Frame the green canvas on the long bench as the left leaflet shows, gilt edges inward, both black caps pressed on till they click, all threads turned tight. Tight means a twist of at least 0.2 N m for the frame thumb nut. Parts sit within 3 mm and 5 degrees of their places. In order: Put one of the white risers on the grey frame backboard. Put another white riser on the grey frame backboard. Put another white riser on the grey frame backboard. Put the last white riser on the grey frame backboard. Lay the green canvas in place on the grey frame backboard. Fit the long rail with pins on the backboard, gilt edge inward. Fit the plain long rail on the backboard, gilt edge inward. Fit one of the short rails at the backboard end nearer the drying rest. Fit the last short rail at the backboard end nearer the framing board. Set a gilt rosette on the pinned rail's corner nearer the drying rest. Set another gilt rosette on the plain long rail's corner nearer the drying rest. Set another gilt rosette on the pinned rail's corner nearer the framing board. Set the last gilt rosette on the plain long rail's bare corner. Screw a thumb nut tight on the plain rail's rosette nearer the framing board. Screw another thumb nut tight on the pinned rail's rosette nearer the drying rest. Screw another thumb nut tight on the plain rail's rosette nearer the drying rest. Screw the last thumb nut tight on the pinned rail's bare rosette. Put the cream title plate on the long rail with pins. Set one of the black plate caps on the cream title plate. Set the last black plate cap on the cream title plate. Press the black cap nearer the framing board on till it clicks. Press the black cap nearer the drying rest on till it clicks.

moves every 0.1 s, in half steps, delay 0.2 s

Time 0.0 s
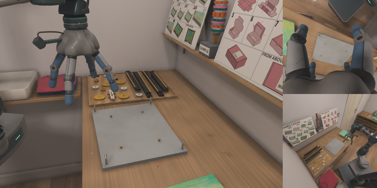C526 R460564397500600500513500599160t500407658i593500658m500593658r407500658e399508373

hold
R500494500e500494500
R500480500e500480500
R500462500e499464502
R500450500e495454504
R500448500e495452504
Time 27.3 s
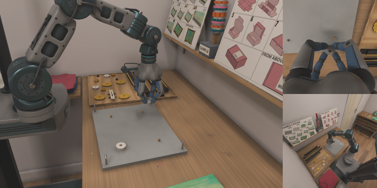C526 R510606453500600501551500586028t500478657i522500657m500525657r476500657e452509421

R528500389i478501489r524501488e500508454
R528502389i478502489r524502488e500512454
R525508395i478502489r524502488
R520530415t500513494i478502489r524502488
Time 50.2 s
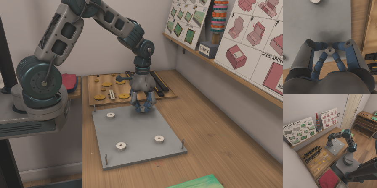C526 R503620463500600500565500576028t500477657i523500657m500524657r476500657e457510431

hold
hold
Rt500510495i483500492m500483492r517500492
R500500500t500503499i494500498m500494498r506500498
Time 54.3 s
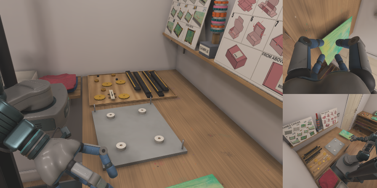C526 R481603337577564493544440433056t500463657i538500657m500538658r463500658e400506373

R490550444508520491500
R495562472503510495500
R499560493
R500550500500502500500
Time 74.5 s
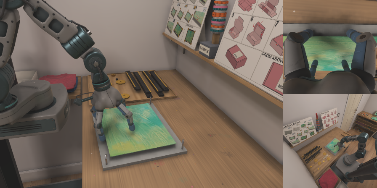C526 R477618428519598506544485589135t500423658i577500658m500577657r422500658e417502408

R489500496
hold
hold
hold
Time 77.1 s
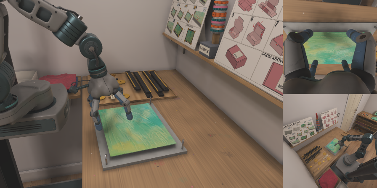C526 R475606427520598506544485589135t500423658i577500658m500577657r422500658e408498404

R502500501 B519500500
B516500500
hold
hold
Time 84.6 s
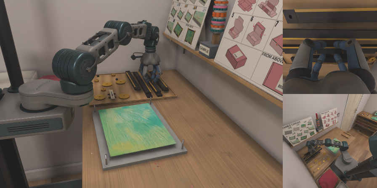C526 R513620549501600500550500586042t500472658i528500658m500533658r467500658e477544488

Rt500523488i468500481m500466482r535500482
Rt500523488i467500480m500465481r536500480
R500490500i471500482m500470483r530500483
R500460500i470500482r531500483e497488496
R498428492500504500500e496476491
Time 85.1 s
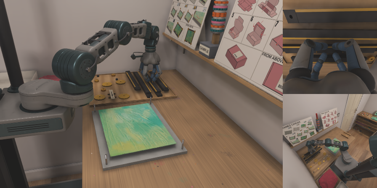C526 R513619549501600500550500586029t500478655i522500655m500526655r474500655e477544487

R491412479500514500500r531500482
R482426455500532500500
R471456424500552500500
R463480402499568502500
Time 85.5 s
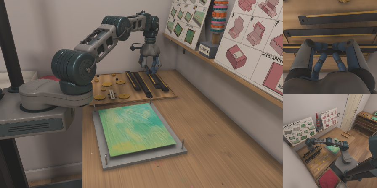C526 R512605546501600500556499583029t500478655i522500655m500526655r474500656e475539485

R459492392501574503500
R458498394499574502500
R458500391500574500500
R458500391500576500500e441462412
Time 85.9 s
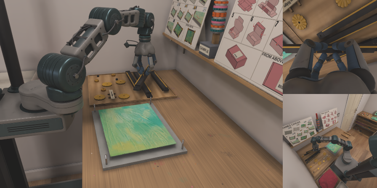C526 R504602526501600500588499547029t500478655i522500655m500526655r474500656e468530467

R458500391501576503500e442468415
R458500394501574503500e445462423
R460498395499574502500e445450426
R459498392499576502500e452440427
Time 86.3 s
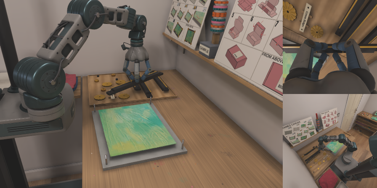C526 R495602504501600501600499494029t500478655i522500655m500526655r474500656e455521449

R459498392499576502500e454438426
R459500392499574502500e457444430
R459500392499574502500e454454431
R459500392499574502500e451462431
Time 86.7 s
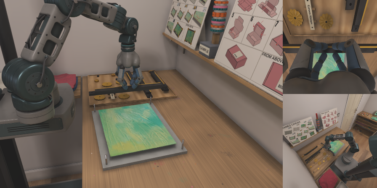C526 R485602479501600501578500437029t500478655i522500655m500526655r474500656e441507429

R458500391499576502500e446470433
R459500392499576502500
R458500394499574502500
R458500394499574502500
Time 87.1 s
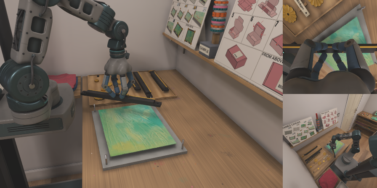C526 R476602457501600501533500406029t500478655i522500655m500526655r474500656e429500415

R458498394499574502500
R458500394499574502500
R460502395499572502500
R468512418499558502500
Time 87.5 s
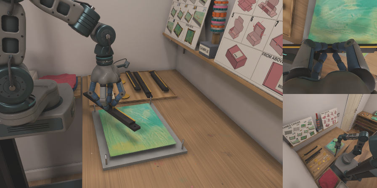C526 R467602435500600501480501402029t500478655i522500655m500526655r474500656e414497406

R483528456498532499500
R494532485498510499500
hold
hold
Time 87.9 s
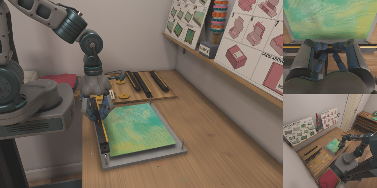C526 R463606423501600500454501411029t500478655i522500655m500526655r474500656e408497404

hold
R502500501
hold
hold
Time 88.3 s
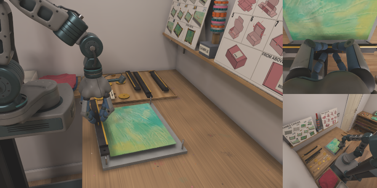C526 R463607423501600500454501411029t500478655i522500655m500526655r474500656e409497404

hold
R502506501499500502500
R503516502
R503518502
R500516500
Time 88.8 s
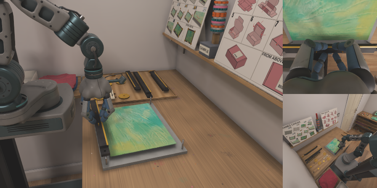C526 R463609423500600500454500411029t500478655i522500655m500526655r474500656e411498405

hold
hold
hold
hold
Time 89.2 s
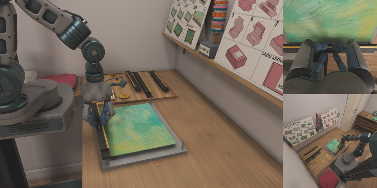C526 R463611423500600500454500411029t500478655i522500655m500526655r474500656e412498405

hold
R498514499
R498530499
R497534501
R497528501
R498516499
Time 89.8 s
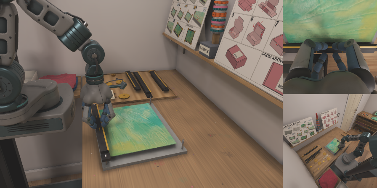C526 R463615423500600500454500411029t500478655i522500655m500526655r474500656e416499406

R498506499
hold
hold
Rt500517491i473500484m500472485r528500485
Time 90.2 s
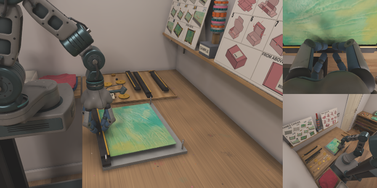C526 R463618423500600500454500411029t500478655i522500655m500526655r474500656e417499407

Rt500507496i487500493m500485493r515500493
Rt500494501i504500500m500501500r499500500
Rt500489502i511500502m500507502r493500502
Rt500488503i512500503m500508503r492500503
R500500500t500494502i508500502m500506502r494500502
R500484500i503500501
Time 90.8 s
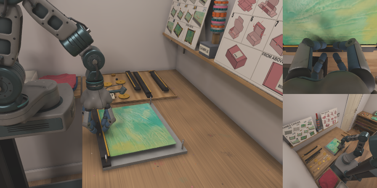C526 R463617423500600500454500411044t500468657i531500657m500531657r469500657e417499407

R502454501
R506440522500486500500
R517448555500462500500e495498504
R527468586499440502500e529504518
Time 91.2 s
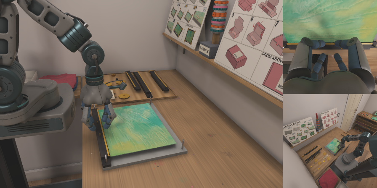C526 R463610425500600500457500410047t500467658i534500658m500533658r467500658e412498405

R532486603499426502500e561504527
R533498608502422501500e574504535
R534502611502420501500
R532500610500420500500
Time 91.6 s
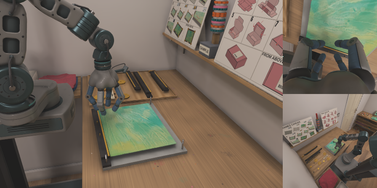C526 R469606442500600499498499400047t500467658i534500658m500533658r467500658e418498408

R532500610500420500500
R532500610502422501500
R534500611503422499500
R532500610503422499500
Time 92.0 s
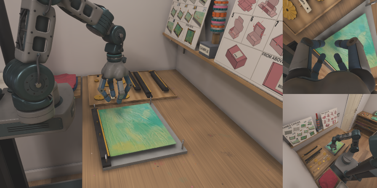C526 R476606465499600499553500415047t500467658i534500658m500533658r467500658e434500419

R532500610503420499500
R532500610500420500500
R532500610501420498500
R532502610503422499500e543538579
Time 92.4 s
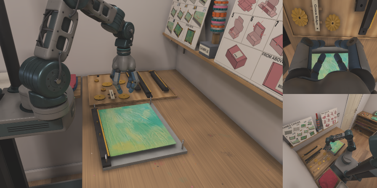C526 R484606490499600499594501465047t500467658i534500658m500533658r467500658e450506438

R533502608503422499500
R533500608501420498500
R532500610501420498500
R532502610500420500500
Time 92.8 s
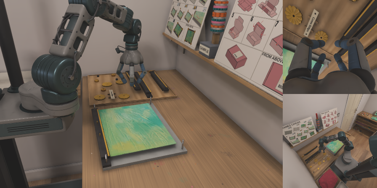C526 R491606513499600500598501521047t500467658i534500658m500533658r467500658e459513455

R532500610502422501500
R532506607503424499500
R529518596501430498500
R522530572501448498500
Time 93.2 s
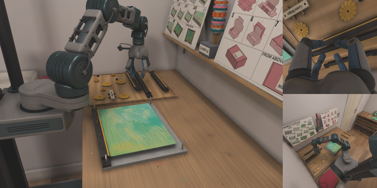C526 R497606534499600499575501566047t500467658i534500658m500533658r467500658e466519470

R512538536501472498500
R504532509
hold
R500504500
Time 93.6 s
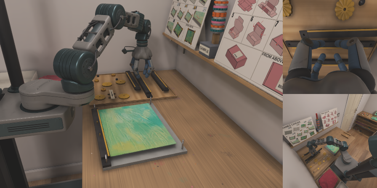C526 R501613546499600499551501586047t500467658i534500658m500533658r467500658e470528484

hold
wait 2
R500516500502500501500e504514497
R501530498
R501530498
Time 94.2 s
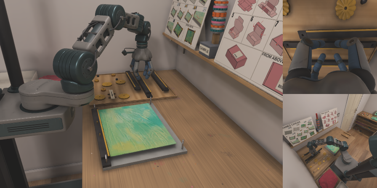C526 R501614546500600500551500586047t500467658i534500658m500533658r467500658e471529484

R500520500
R502512501
R506508501
R508506502
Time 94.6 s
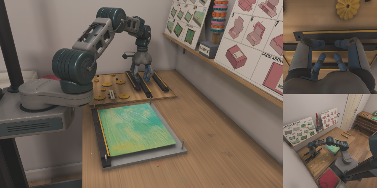C526 R501619546499600500551500586047t500467658i534500658m500533658r467500658e471531485

R508504502i499500500
R504502500t500500499
R498502499
hold
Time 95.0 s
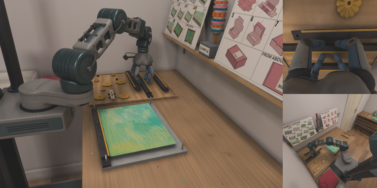C526 R503620546499600500551500586048t500467658i534500658m500533658r467500658e472532485

hold
hold
hold
hold
Rt500504501i495500500m500495500r506500500
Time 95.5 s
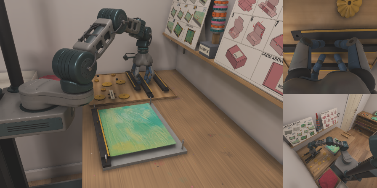C526 R502620546499600500551500586047t500467657i533500658m500533658r467500658e472532485

hold
Rt500505500i495500500m500495500r506500500
Rt500504498i493500497m500493497r507500497
Rt500513494i479500490m500479490r522500490
Rt500521489i467500481m500467482r534500481
R500482500t500523488i464500479m500465479r537500478
R500454500t500521490m500466480
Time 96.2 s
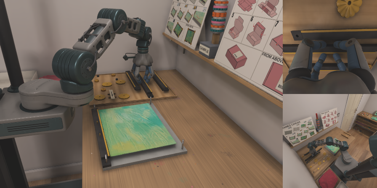C526 R502620546499600500551500586036t500473656i527500656m500528657r472500657e472532485

R502430492500506500500i469500482r531500481
R505414480501518498500
R511426456500538500500
R517456429500560500500
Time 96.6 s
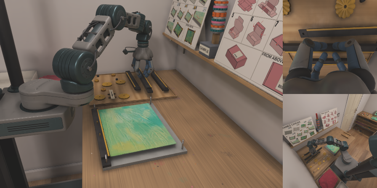C526 R503610545500600500554500584030t500475655i524500655m500524655r476500656e471528483

R523482410499576502500e497472427
R523494403499582502500e496482425
R522498404499582502500
R521500406500580500500
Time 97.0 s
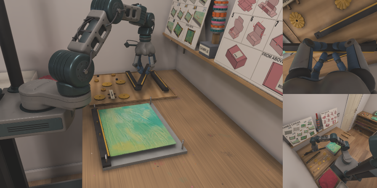C526 R507602527500600501589500545030t500475655i524500655m500524655r476500656e469520468

R521500406500580500500
R523500405499582502500
R523498405499582502500
R523500405499580502500
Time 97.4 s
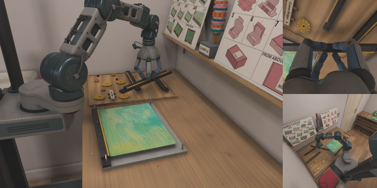C526 R510602510500600501600500496030t500475655i524500655m500524655r476500656e468516457

R521500406500580500500
R521500406500580500500
R521498406499580502500e490496444
R522498407499582502500e493494450
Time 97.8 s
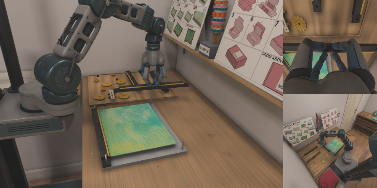C526 R515602490500600501581501441030t500475655i524500655m500524655r476500656e466512444

R522498407498582499500e493492455
R522500407498580499500e491494454
R522500404500580500500
R522500404500580500500
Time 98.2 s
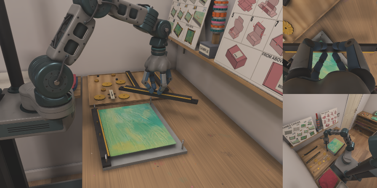C526 R520602468500600500527500404030t500475655i524500655m500524655r476500656e464510431

R522500407499580502500
R521500409499580502500
R517512425500564500500
R509530459500536500500
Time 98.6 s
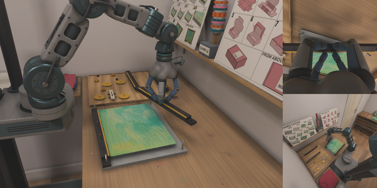C526 R524602448499600501469500405030t500475655i524500655m500524655r476500656e463509422

R503532486
R501518498498502499500
hold
hold
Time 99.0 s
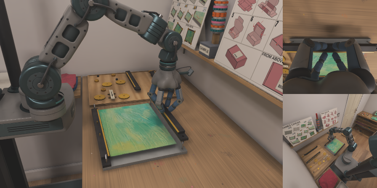C526 R525607443499600501454500411030t500475655i524500655m500524655r476500656e464510420

hold
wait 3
R501506503
R500512504500498500500
R501516503
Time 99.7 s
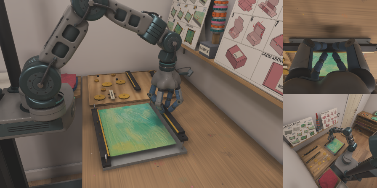C526 R525607443500600500454500411030t500475655i524500655m500524655r476500656e464510420

R499516502
hold
hold
hold
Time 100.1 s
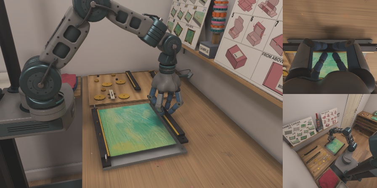C526 R525611443500600500454500411030t500475655i524500655m500524655r476500656e466511421

hold
hold
R502514501
R502528501
R502534501
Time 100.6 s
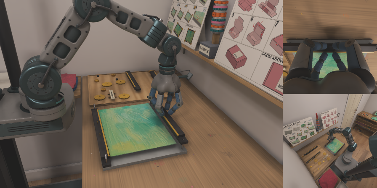C526 R525612443500600500454500411030t500475655i524500655m500524655r476500656e466511421

R499530502
R499518502
Re497506498
hold
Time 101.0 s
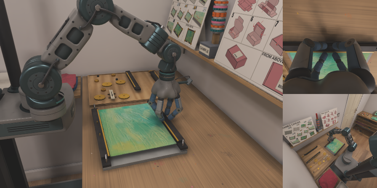C526 R525618443500600500454500411030t500475655i524500655m500524655r476500656e469513422

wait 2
Ri470500482m500470482
Rt500513494i478500488m500478488r522500488
Rt500501499i495500497m500495497r505500497
Rt500493502i507500501m500507501r492500501
Rt500491503i509500502m500509502r490500502
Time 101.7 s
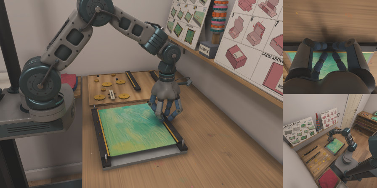C526 R525618443500600500454500411030t500475655i524500655m500524655r476500656e468514422

Rt500492503i510500503m500510503r490500503
R501494498t500497501i505500502m500505502r495500502
R501470498
R499444506500496500500
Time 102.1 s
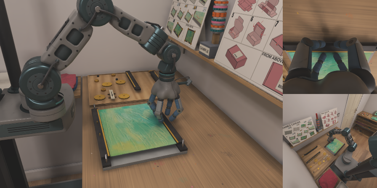C526 R525618443500600500455500411045t500467658i532500657m500532657r468500657e468514422

R490442534500474500500i499500500r500500499
R483456564500450500500
R477476586500432500500
R472492594500424500500
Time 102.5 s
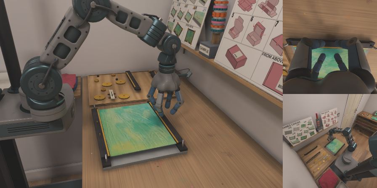C526 R524608448500600500466500406048t500467658i533500658m500534658r467500658e464510424

R470500598500422500500
R472500599500422500500
R472500599500420500500e505512549
R472500599500420500500e506512551
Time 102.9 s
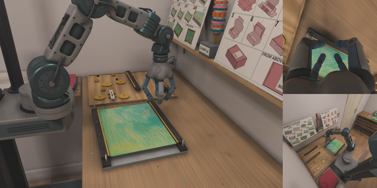C526 R519606467500600500519500402048t500467658i533500658m500534658r467500657e464510433

R473500597500422500500e506514551
R472500599500422500500
R470500598500422500500
R472500599500422500500
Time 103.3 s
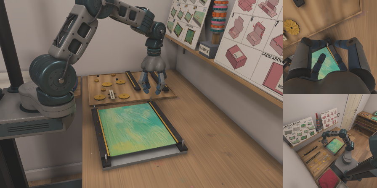C526 R514606486500600500565500424048t500467658i533500658m500534658r467500657e465512441

R473500597502422501500
R473500597502420501500
R473500597500420500500
R472500599500422500500
